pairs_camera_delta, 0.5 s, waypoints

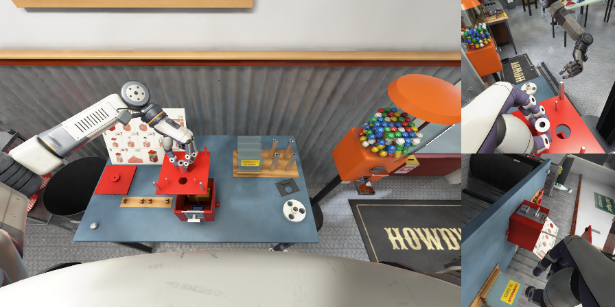R 159 325 632, 2 -58 82, -100 -2 2, 7, tips 15 31 125, 15 63 126, 6 43 74, -10 40 66, -21 39 60. L -148 29 568, 1 88 47, -100 -2 6, 14, tips 16 -30 125, 24 -59 127, 6 -59 125, -10 -43 56, -22 -41 51. Base. Head 0 56. Camera 865, 0 -56 -83

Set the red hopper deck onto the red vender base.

R: position x=+0 y=+0 z=+0 thumb thumb_x=+0 thumb_y=+0 thumb_z=+0 index index_x=-1 index_y=+1 index_z=+0 middle middle_x=+0 middle_y=-1 middle_z=-1 ring ring_x=+0 ring_y=+0 ring_z=+0 little little_x=+0 little_y=+1 little_z=+0 | L: position x=+0 y=+2 z=+3 grip=-14 thumb thumb_x=+2 thumb_y=-18 thumb_z=-5 index index_x=-3 index_y=+12 index_z=-4 middle middle_x=-1 middle_y=+6 middle_z=-2 ring ring_x=+0 ring_y=+0 ring_z=+0 little little_x=+0 little_y=+0 little_z=+0 | base forward=+0 left=+0 turn_left=+0.0 | head pan=-0.1 tilt=+0.0
